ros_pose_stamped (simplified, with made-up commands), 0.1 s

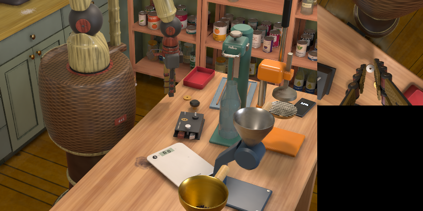R 270 214 63, 0 0 -100, -81 59 0, 18. Camera 1482 -1096 1116, -59 61 -53, 72 70 -1
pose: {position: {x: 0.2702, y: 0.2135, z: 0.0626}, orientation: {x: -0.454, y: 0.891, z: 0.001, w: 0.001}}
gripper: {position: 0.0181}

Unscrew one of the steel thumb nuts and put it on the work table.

pose: {position: {x: 0.2674, y: 0.2149, z: 0.0454}, orientation: {x: -0.287, y: 0.958, z: 0.001, w: 0.004}}
gripper: {position: 0.0123}
